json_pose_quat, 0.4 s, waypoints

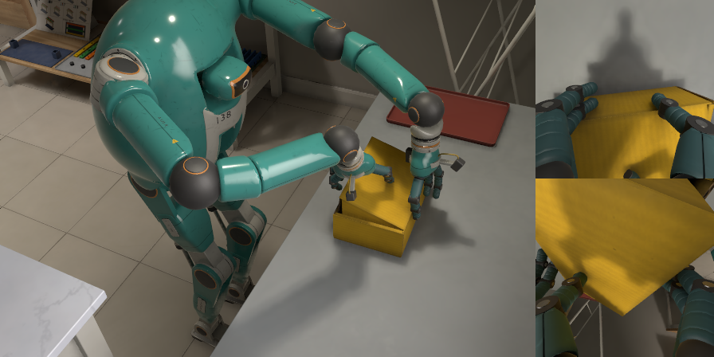R 503 -28 904, 2 52 -86, -94 -27 -19, 100, tips 0 -60 145, 12 59 147, -12 55 147. L 642 -9 871, 12 -12 -99, -9 -99 11, 72, tips 0 45 145, 12 -44 147, -12 -44 147. Base. Camera 836 -963 1835, -39 62 -68, 88 47 -8
{"right": {"position": [0.503, -0.028, 0.904], "rotation": [0.225, -0.783, 0.562, 0.146], "gripper": 0.100, "thumb": [0.000, -0.060, 0.145], "index": [0.012, 0.059, 0.147], "middle": [-0.012, 0.055, 0.147]}, "left": {"position": [0.642, -0.009, 0.871], "rotation": [0.058, 0.995, -0.044, 0.062], "gripper": 0.072, "thumb": [0.000, 0.045, 0.145], "index": [0.012, -0.044, 0.147], "middle": [-0.012, -0.044, 0.147]}, "base": [0.000, 0.000, 0.000]}

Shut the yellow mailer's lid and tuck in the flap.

{"right": {"position": [0.499, -0.028, 0.893], "rotation": [0.221, -0.783, 0.561, 0.150], "gripper": 0.111, "thumb": [0.000, -0.067, 0.145], "index": [0.012, 0.061, 0.147], "middle": [-0.012, 0.060, 0.147]}, "left": {"rotation": [0.063, 0.995, -0.044, 0.066], "thumb": [0.000, 0.046, 0.145], "index": [0.012, -0.043, 0.147], "middle": [-0.012, -0.043, 0.147]}}
